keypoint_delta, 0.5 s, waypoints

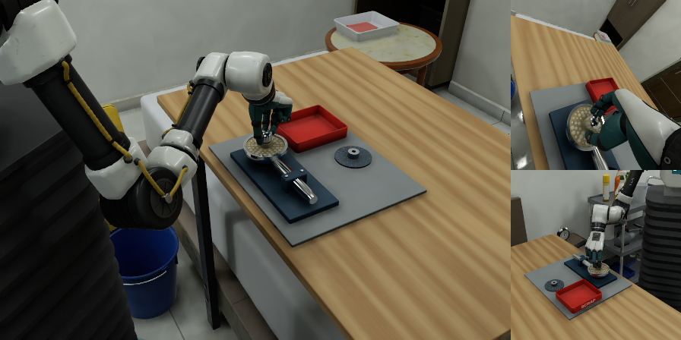R 10 604 947, -1 100 0, 41 0 91, 34, tips 15 23 124, 24 71 125, 6 72 126, -10 40 64, -22 40 57. Base. Camera 696, -1 60 80, 100 2 0

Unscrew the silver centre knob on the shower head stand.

R500500500469500548532500452t500500500i500499500m500500500r500500501l501500502 B500500500
